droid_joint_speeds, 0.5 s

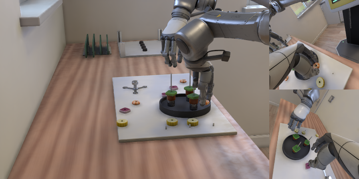R joints 96 74 -87 126 87 -44 28, 591 -145 149, -2 0 -100, 65 76 -1, 36, tips 14 25 134, 26 77 135, 7 77 135, -11 43 71. L joints 89 55 -78 109 127 -59 -53, 545 64 81, 0 0 -100, 42 91 0, 20, tips 15 -31 134, 26 -67 135, 7 -68 135, -11 -43 67. Torso joints 625. Base. Camera 824 1085 473, -7 -94 -32, -100 8 -3

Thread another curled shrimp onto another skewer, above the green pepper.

[-0.25, 0.50, -0.12, 0.22, -0.12, 0.20, -0.24, 0.66, 0.000, 0.000, 0.000, 0.000, 0.000, 0.000, 0.000, 0.000, 0.000, 0.000, 0.000, 0.000, 0.38, 0.08, -0.10, 0.11, -0.10, 0.29, 0.85, 0.95, 0.000, 0.000, 0.000, 0.000, 0.000, 0.000, 0.000, 0.000, 0.000, 0.000, -0.002, -0.009, 0.000, 0.000, 0.000, 0.000]
